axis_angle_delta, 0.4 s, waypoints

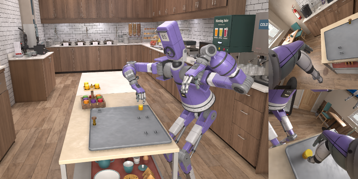R 334 -152 73, 0 0 -100, -15 99 0, 28, tips 15 17 124, 15 77 126, 6 44 74, -10 40 66. L 389 392 300, 0 0 -100, -100 0 0, 96, tips 15 12 123, 21 -106 124, 4 -106 125, -13 -107 122. Base. Camera 1301 1219 632, -53 -80 -27, -83 56 -2

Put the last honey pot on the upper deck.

right position: 0.1 0.1 -1.7; gripper: 2.8; thumb: 0.0 0.0 0.0; middle: 0.0 0.0 0.0; ring: 0.0 0.0 0.0
left position: 0.0 0.0 0.0
